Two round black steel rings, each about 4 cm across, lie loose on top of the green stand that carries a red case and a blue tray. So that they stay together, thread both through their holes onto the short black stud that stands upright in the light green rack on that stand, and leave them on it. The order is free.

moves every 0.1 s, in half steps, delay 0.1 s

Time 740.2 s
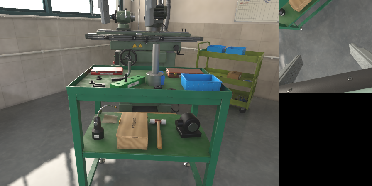C521 R489502372504599512590502455110e492442311

hold
B503499503
B511498510
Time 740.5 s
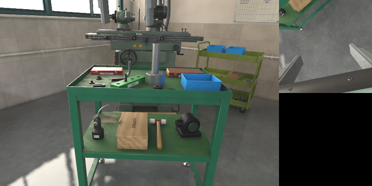C521 R488503372504599512590502456110e493442311

B522495520
B533493530
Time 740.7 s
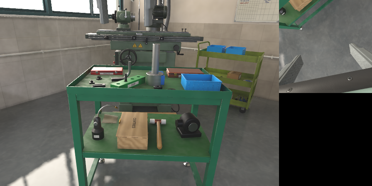C521 R487502373504599512591502458110e493442312

B542492539
B549491546
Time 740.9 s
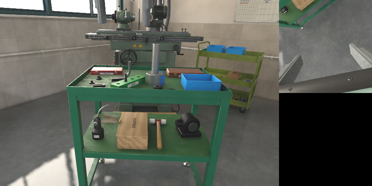C521 R485503376503599513593502464110e495442315

B556490552
B561489556
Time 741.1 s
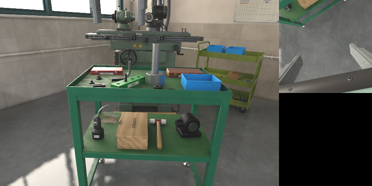C521 R482503379502599513596502471110e496442320

B563489558
B563489559
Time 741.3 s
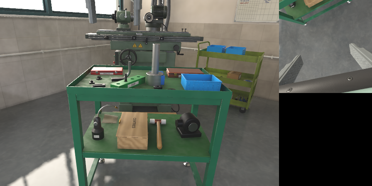C521 R478503383501599513598502480110e498442325

B561489558
B558489555
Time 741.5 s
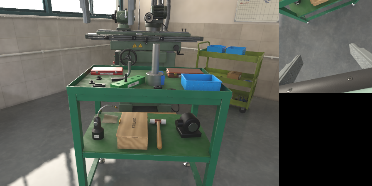C521 R474502386500599513599502489110e498442330

B553490550
B547492543
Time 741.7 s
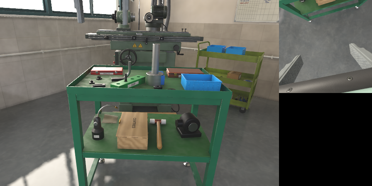C521 R470503388499599513600502497110e499442334

B538493535
B528494527
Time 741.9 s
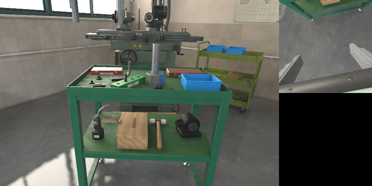C521 R467502390498599513600502503110e499442338

B518496517
B508498507
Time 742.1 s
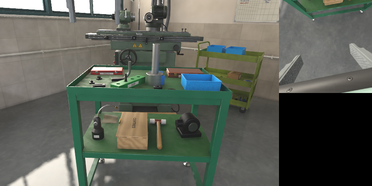C521 R465502390498599513600502506110e499442339

hold
hold
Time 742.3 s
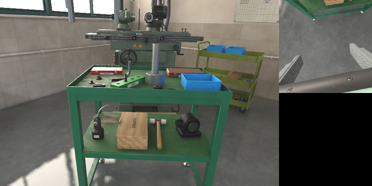C521 R465503391497599513600502506110e499442339

hold
hold
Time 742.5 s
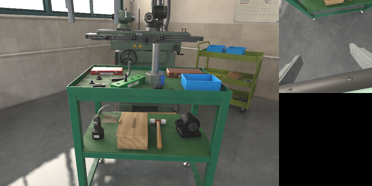C521 R465502390497599513600502506110e499442339

R501500508500500500460
R504498521503500500460
R507496539506498499460
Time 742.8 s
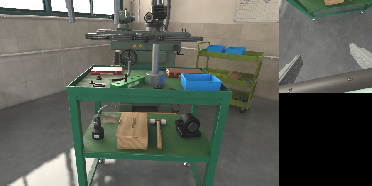C521 R465503392498599513600502506110e499442341

R510498557507498501500
R515498579510498500460
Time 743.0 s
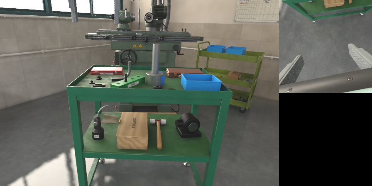C521 R466502396498599515600501507096e499442344

R518500598514496501500
R521508613516494503500
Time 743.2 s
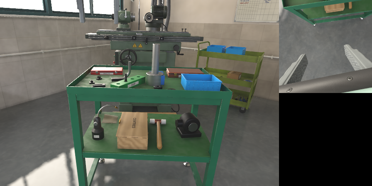C521 R468502406498598519600501508078e500443350

R526518620517494504500
R532528622519496502500
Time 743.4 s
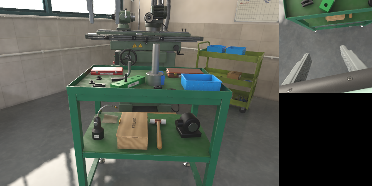C521 R470503418497597524600501510061e501444357

R535540616520496504500
R538548611520494504500
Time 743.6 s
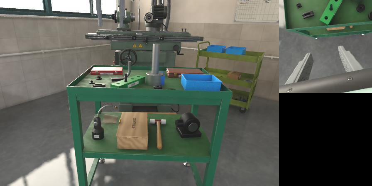C521 R474507431496595530599500511060e504447363

R542552601519494505500
R535546575515496504500
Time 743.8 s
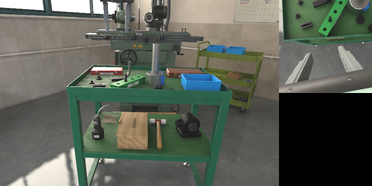C521 R478512442495593536599500513060e507451368

R526536547510498503500
R519528536510498503500
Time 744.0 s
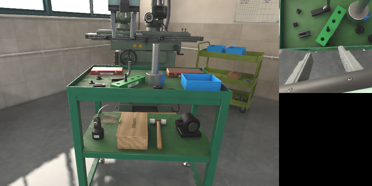C521 R482517449494592539599500515060e510454370

R521528535510498503500
R521530535509498502500e540602530
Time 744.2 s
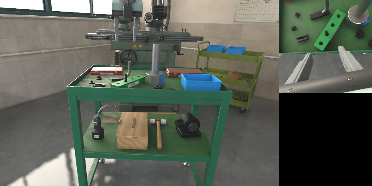C521 R484520453493590542599501515060e512458372

R525532536509498502500e554606539
R525538533509496502500e558590537
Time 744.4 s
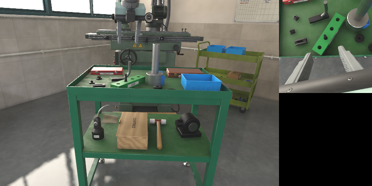C521 R486523457493589545599501515060e517469376

R524542530507496501500e556570530
R524538530509496502500e551556526
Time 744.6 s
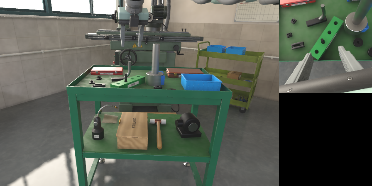C521 R490527460492588547599500516060e522477380

R532542534509498502500e563560528
R543554535509498502500e579570533
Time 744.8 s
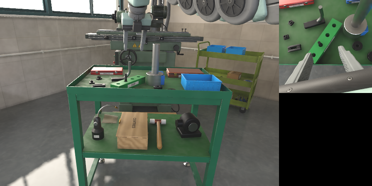C521 R492531464491586550598500518060e528483382

R551560539510496503500e595576536
R561568536513496503500e608590542
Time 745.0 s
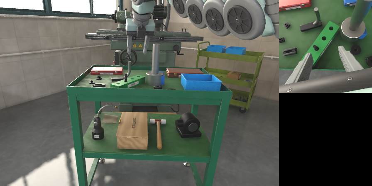C521 R497537468490584553598500518060e537491386

R570578534513494503500e621600535
R575584525512494504500e616592519
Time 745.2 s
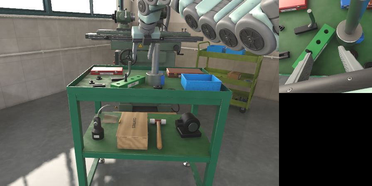C521 R504544472490582557598499519060e549501390

R573578518512496504500e606576503
R562562512512496504500
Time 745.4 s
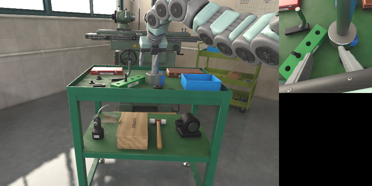C521 R511553474488579560598499521060e560508390

R558564511509496502500
R545548505
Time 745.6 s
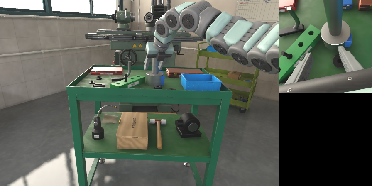C521 R518559475486577563598499522060e567514389

R526520503504498501500
R510508503
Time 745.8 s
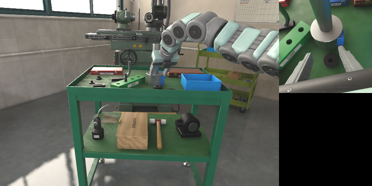C521 R522563475486576564597500523060e571516389

R503502500502500501500
Re498516499
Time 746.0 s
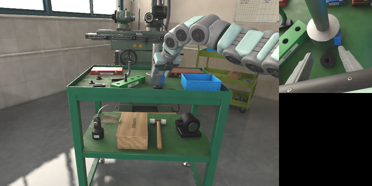C521 R523564475485575564597499523060e572516388

hold
hold
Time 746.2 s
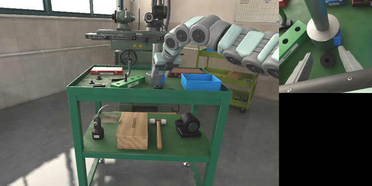C521 R523563475485575565597500523060e572518388

R500510503
R499518504
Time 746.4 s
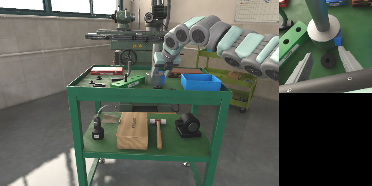C521 R523563476485575565597500523060e571518388

R494530508500498500500
R491540508
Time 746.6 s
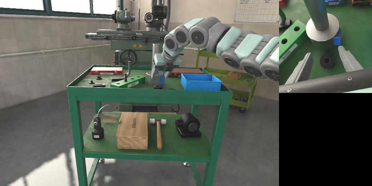C521 R522566476485575564597500523060e570519388

R495546506
R500544503
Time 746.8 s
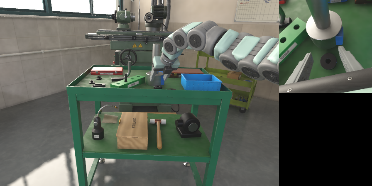C521 R521571477484575564597500524060e568522388

R500532500
R501524498
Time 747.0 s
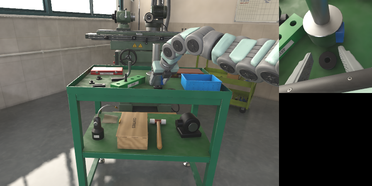C521 R521575478484575564597500524060e568524387

hold
R500504500
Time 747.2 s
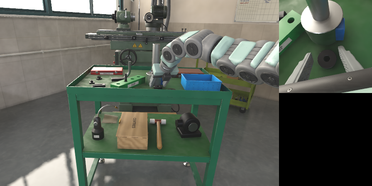C521 R521577477485575564597500524060e568524387

hold
hold
R500500500500500500460
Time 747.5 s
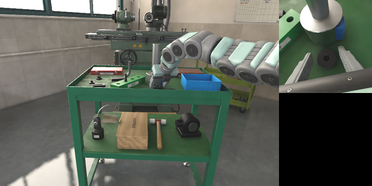C521 R521577477485575564597500524060e568524387

R500500500500500500460
R500500500500500500460
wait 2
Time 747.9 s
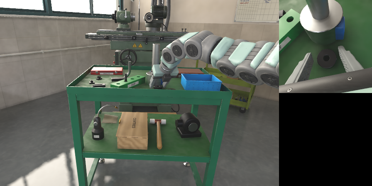C521 R521577477485575564597500524053e568524387

R500500500500500500460
R500500500500500500460
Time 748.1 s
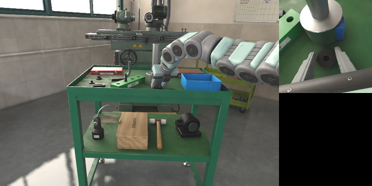C521 R521577477485575564597500524042e568524387

R500500500500500500490
R500500500500500500490
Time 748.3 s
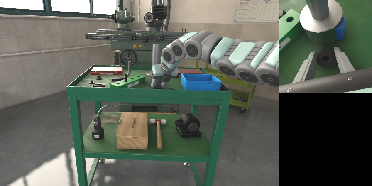C521 R521577477485575564597500524042e568524387

R498492499500500500490
R497482497
R495462496500498500500
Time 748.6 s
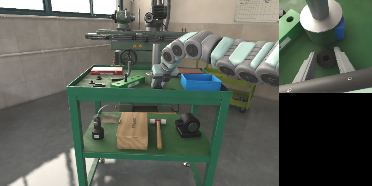C521 R521576477485575564597500524042e568524387

R489448494500496500500
R465438492500494500500
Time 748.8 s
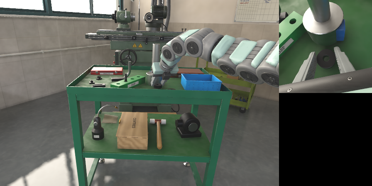C521 R521572476484575564597500524042e569521388

R438438491500494500500
R415450487500494500500
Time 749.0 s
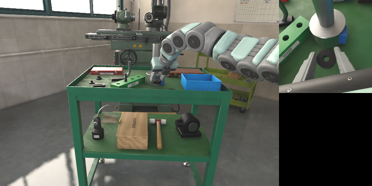C521 R516565475483575564596500527042e565518388

R400464486500494500500
R397474483500494500500
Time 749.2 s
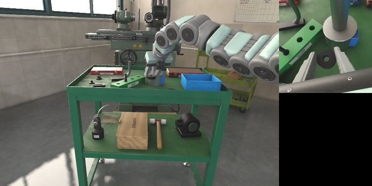C521 R507560474481575563596500529042e556516388

R406476483502496501500
R421476482502496501500
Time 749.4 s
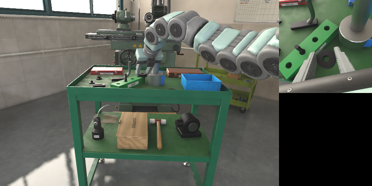C521 R496558472480575563595500531042e547514387

R437486482500496500500
R459490487
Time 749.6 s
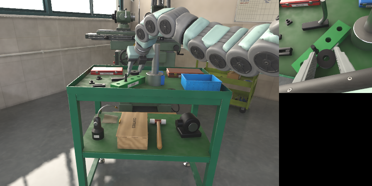C521 R488556470479575563595500532042e541512385

R474490494
R488494498
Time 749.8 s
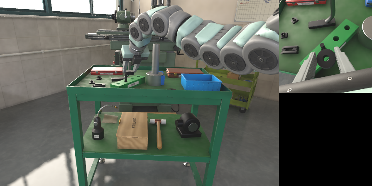C521 R484555469478575562595500533042e538511385

hold
hold
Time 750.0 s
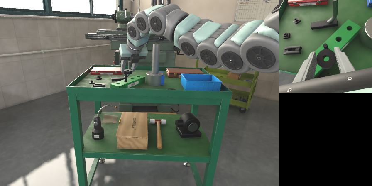C521 R483555469478575563595500533042e538511385

hold
R499500504
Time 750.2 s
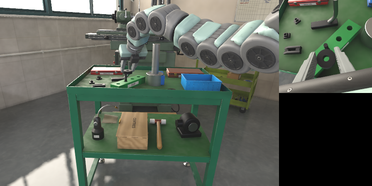C521 R483555469478575563595500533042e538511385

R498500509
R495500516
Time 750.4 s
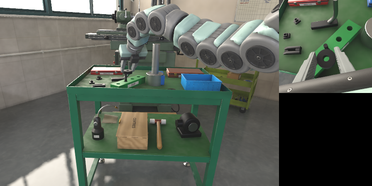C521 R483555470478575563594500533042e537511385

R493500525
R491500534
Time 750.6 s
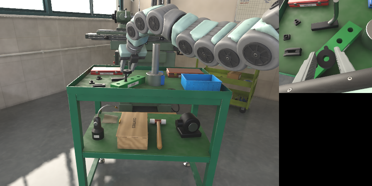C521 R482556472478575562594500533042e535509386

R490498538e468470508
R492502532e471470504
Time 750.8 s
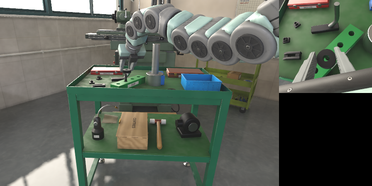C521 R481556477478575562594500533042e531506387

R492502522
R496508512
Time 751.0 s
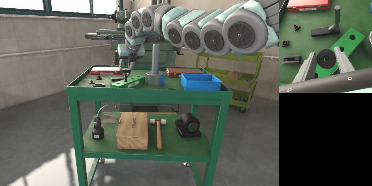C521 R480556479478575562594500533042e528503388

R500512503
R500510500
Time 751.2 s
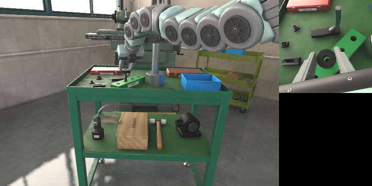C521 R480558480478575562595500533042e527504388

R497510500
R499510502
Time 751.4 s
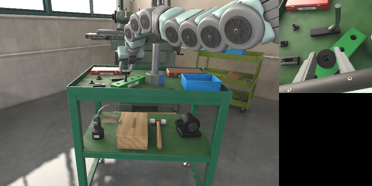C521 R480559480478575563594500533042e527504387

R502512501
R503516500
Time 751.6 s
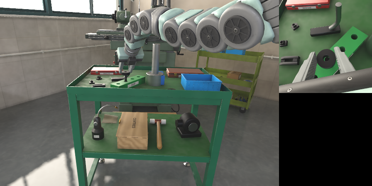C521 R480560480478575563594500533042e527505387

R500520500
R501522498
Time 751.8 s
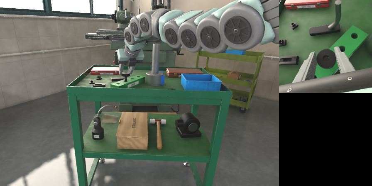C521 R480562480478575563594500533042e527505387

R500520500
R498520499
